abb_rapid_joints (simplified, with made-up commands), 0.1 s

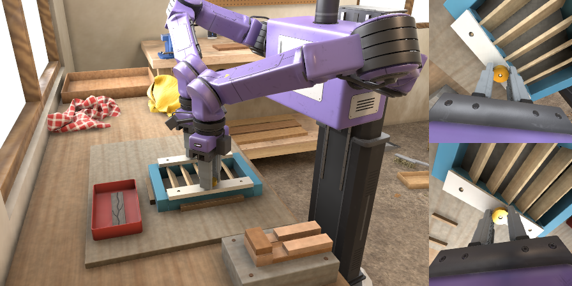R joints 116 18 61 102 -47 -78 153, 446 -21 874, 0 0 -100, 85 53 0, 27. L joints 117 35 57 106 -50 -81 -153, 480 132 873, 0 0 -100, -84 -54 0, 27. Torso joints 683. Base. Camera 813 788 1309, -42 -80 -42, -88 47 -1
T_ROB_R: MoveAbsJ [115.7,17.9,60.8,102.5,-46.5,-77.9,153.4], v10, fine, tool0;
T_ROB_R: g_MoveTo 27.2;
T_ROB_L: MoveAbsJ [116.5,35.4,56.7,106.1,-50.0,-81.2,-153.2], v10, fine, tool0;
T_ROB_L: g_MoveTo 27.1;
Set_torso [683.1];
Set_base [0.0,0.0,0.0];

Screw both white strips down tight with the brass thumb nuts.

T_ROB_R: MoveAbsJ [113.5,18.9,63.0,102.6,-47.9,-80.2,142.7], v100, fine, tool0;
T_ROB_R: g_MoveTo 37.2;
T_ROB_L: MoveAbsJ [118.3,34.3,54.5,105.9,-48.4,-79.6,-142.6], v100, fine, tool0;
T_ROB_L: g_MoveTo 37.1;
Set_base [0.1,0.0,0.0];
